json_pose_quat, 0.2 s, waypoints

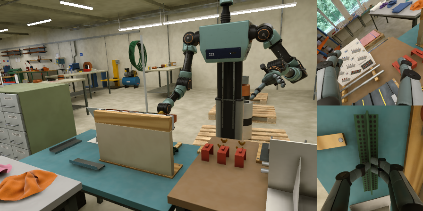R 480 -297 50, 17 -2 -99, 98 -8 17, 0, tips 0 -8 144, 12 7 146, -12 7 146. L 536 287 426, 91 -14 -39, -34 -79 -52, 126, tips 0 75 145, 12 -74 147, -12 -74 147. Base. Camera 1598 338 614, -84 -49 -23, -49 87 -6
{"right": {"position": [0.480, -0.297, 0.050], "rotation": [0.064, 0.734, 0.674, 0.057], "gripper": 0.000, "thumb": [0.000, -0.008, 0.144], "index": [0.012, 0.007, 0.146], "middle": [-0.012, 0.007, 0.146]}, "left": {"position": [0.536, 0.287, 0.426], "rotation": [0.120, -0.776, 0.305, -0.539], "gripper": 0.126, "thumb": [0.000, 0.075, 0.145], "index": [0.012, -0.074, 0.147], "middle": [-0.012, -0.074, 0.147]}, "base": [0.000, 0.000, 0.000]}

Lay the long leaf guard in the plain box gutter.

{"right": {"position": [0.479, -0.297, 0.071], "thumb": [0.000, 0.014, 0.132], "index": [0.012, -0.011, 0.137], "middle": [-0.012, -0.011, 0.137]}, "left": {"rotation": [0.121, -0.776, 0.305, -0.539]}}
